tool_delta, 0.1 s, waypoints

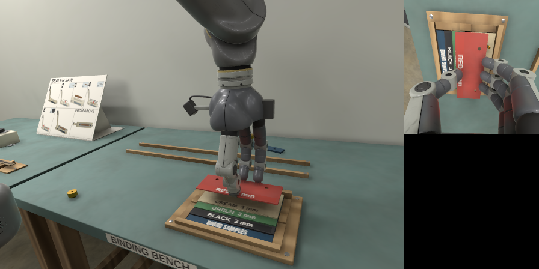R 54 225 404, 0 100 0, 45 0 89, 35, tips 0 -30 176, 30 28 178, 0 28 178, -30 28 178. Base. Camera 302, -3 31 95, 100 8 0

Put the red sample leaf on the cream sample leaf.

R501520507500500500485t500509497i500496499m500495499r500495499
